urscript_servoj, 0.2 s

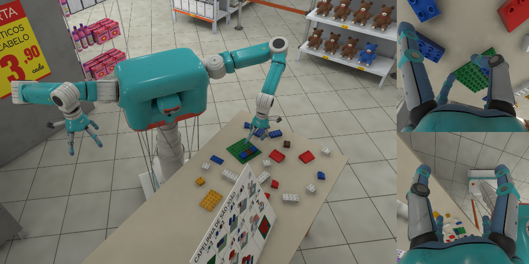R joints 126 102 -92 117 122 -105 -93, 327 -393 326, 0 0 -100, -70 71 1, 126, tips 0 -73 123, 72 0 123, 0 72 123, -72 0 123. L joints 81 98 -94 130 -90 60 68, 343 382 52, 4 -7 -100, 93 36 1, 42, tips 0 27 123, 90 0 114, 0 -28 123, -93 0 111. Torso joints 346. Base. Camera 1241 -261 1137, -67 24 -70, 37 93 -3
servoj([2.2076, 1.7867, -1.6022, 2.0369, 2.1292, -1.8319, -1.6219]) # right
rq_move(0) # right
set_thumb([0.000, -0.073, 0.123]) # right
set_index([0.072, 0.000, 0.123]) # right
set_middle([0.000, 0.072, 0.123]) # right
set_ring([-0.072, 0.000, 0.123]) # right
servoj([1.4064, 1.7116, -1.6443, 2.2661, -1.5658, 1.0557, 1.1925]) # left
rq_move(171) # left
set_thumb([0.000, 0.027, 0.123]) # left
set_index([0.090, 0.000, 0.114]) # left
set_middle([0.000, -0.028, 0.123]) # left
set_ring([-0.093, 0.000, 0.111]) # left
set_torso([0.346])
set_base([0.000, 0.000, 0.0000])

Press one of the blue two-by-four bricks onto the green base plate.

servoj([2.2071, 1.7870, -1.6023, 2.0371, 2.1285, -1.8309, -1.6221]) # right
servoj([1.3675, 1.8491, -1.6607, 2.3326, -1.6043, 1.0829, 1.2311]) # left
rq_move(167) # left
set_thumb([0.000, 0.028, 0.123]) # left
set_index([0.096, 0.000, 0.109]) # left
set_ring([-0.096, 0.000, 0.109]) # left
set_base([0.000, 0.000, -0.0002])
